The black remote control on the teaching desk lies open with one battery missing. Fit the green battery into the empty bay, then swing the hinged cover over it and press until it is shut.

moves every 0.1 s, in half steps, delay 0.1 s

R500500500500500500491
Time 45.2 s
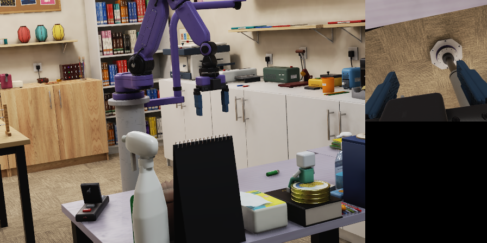C510 R522582756500600500410500456094e487471776

R505502495500492500500
R512508489500478500482
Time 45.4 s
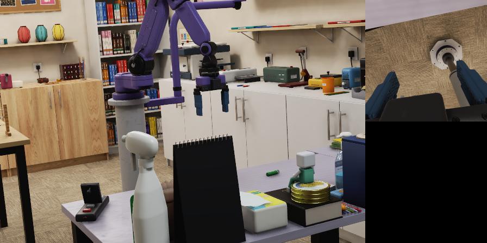C510 R522582756500600500411500455094e487471776

R524516477500464500500
R539526461500452500480
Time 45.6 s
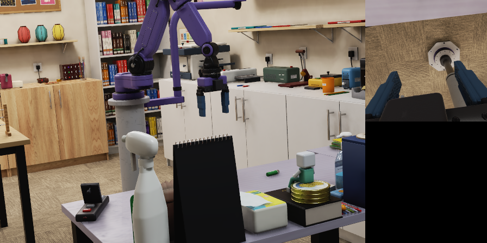C510 R524583754500600500416500446076e489471775

R555536448500442500500
R565544438500434500491
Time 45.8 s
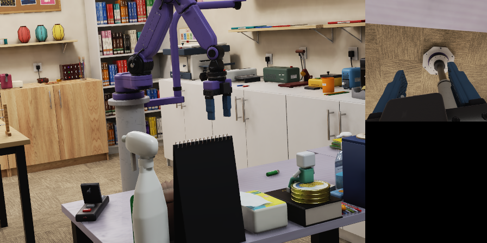C510 R529587749500600500428500430067e493475772

R570548433500428500500
R570548433500424498491
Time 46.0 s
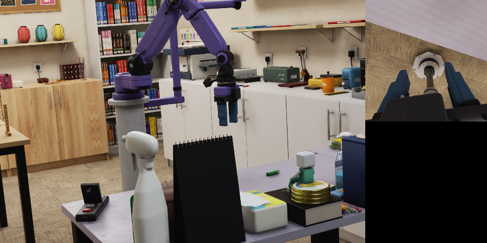C510 R536592742499600501449500414058e499481766

R570550433500422498500
R570552433498424498491
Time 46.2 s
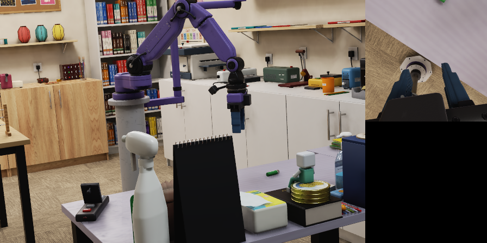C510 R544597734500600501476501403049e505489761

R570556435498426498500
R568558435500430498496
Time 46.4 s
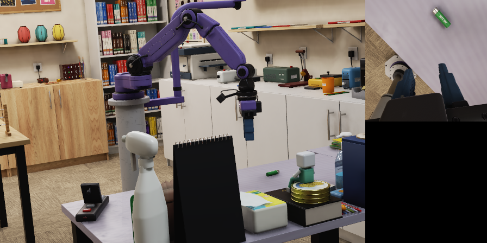C510 R552603727500600500505500400040e510498756

R559558441500438498500
R551554451498448498500
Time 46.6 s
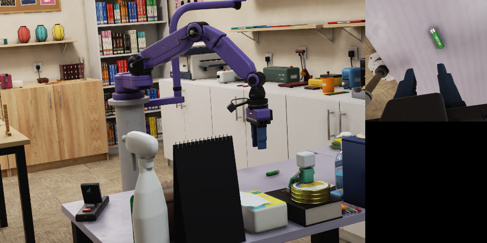C510 R559610720500600501531501405036e514510753

R538542466498460498500
R522528479500474500500
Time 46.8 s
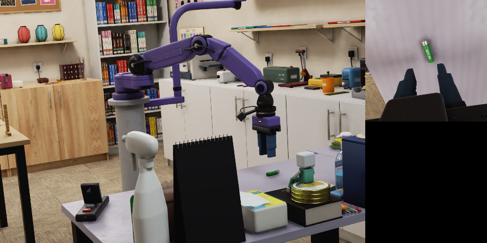C510 R564616715500600500548500412036e517521750

R510516488500486500500
R505506497
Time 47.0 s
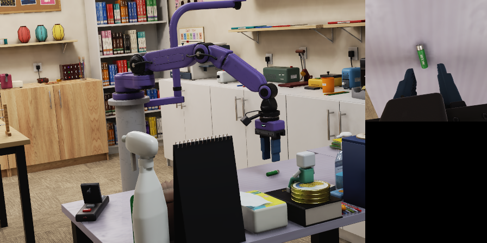C510 R565618714499600501555501416036e519528749

hold
hold
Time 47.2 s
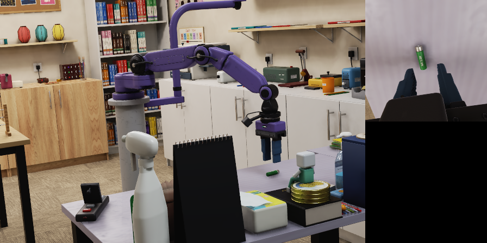C510 R566618713500600501556501417036e519530749

R500500502
R502504508
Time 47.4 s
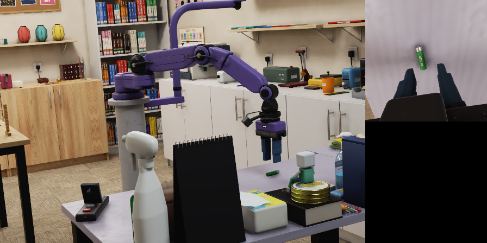C510 R566618713500600500556500417036e519529749

R505512513
R505526513
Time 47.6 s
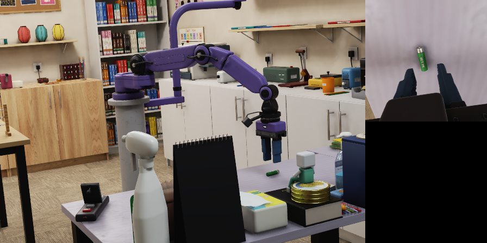C510 R566619714500600500556500417036e519529750

R505540513
R503542505
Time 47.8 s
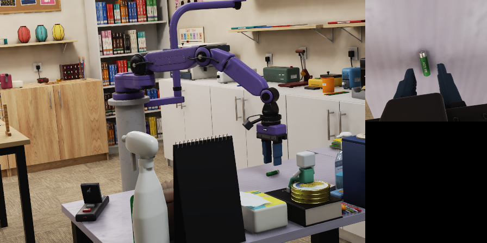C510 R567623716500600500556501417036e520531750

R500536502
R500524500
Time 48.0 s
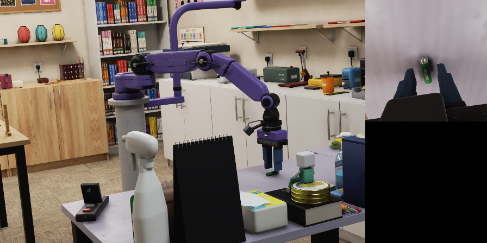C510 R567627716500600500555501417036e521535751

R500514500
hold
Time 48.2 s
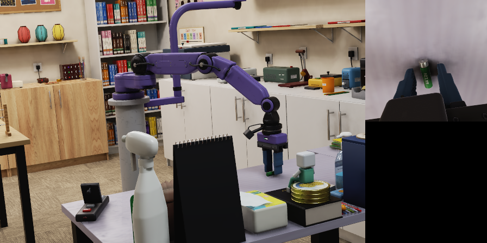C510 R567629717500600500556500417036e521537751

R500502500
R502500500500498500474
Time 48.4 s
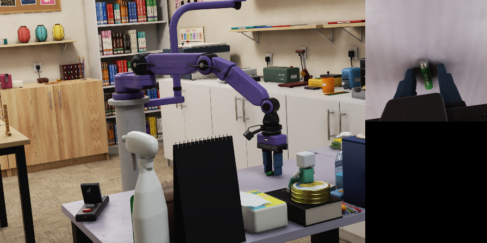C510 R567630717500600500556500417036e521538751

hold
hold
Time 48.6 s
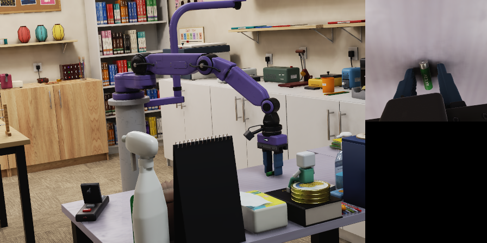C510 R567630716500600500556500417036e521538751

R498500500
hold
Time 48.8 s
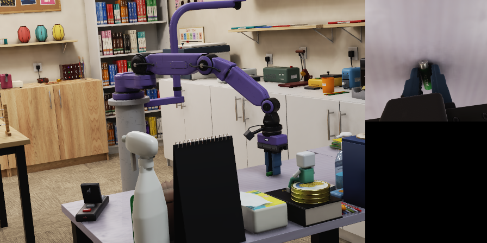C510 R567630716500600500556500417014e521538751

hold
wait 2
R496488499500502500500
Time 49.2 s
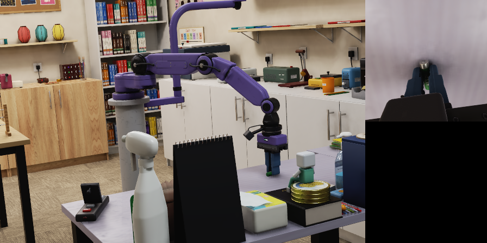C510 R567630717500600500556501417014e521538751

R489474494500504500500
R469456488500512500500
